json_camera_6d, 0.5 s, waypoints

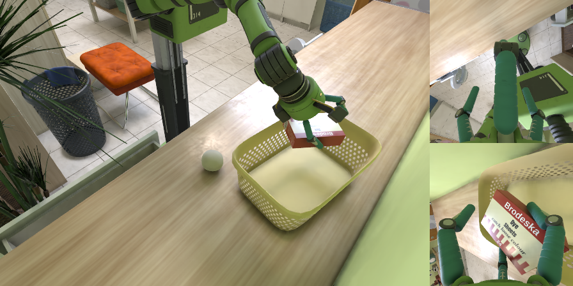R 263 -41 631, 65 46 60, -29 88 -37, 96. L 180 -516 745, -2 68 73, -67 53 -51, 102. Camera 1533, 2 -68 -73
{"right": {"position": [0.263, -0.041, 0.631], "rotation": [0.703, -0.068, -0.708, -0.287, 0.884, -0.370], "gripper": 0.096}, "left": {"position": [0.180, -0.516, 0.745], "rotation": [0.739, 0.500, -0.452, -0.674, 0.532, -0.513], "gripper": 0.102}}

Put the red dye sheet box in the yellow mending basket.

{"right": {"position": [0.276, 0.030, 0.693], "rotation": [0.695, -0.069, -0.716, -0.293, 0.882, -0.369], "gripper": 0.087}, "left": {"position": [0.179, -0.516, 0.746], "rotation": [0.739, 0.501, -0.451, -0.674, 0.532, -0.513], "gripper": 0.102}}
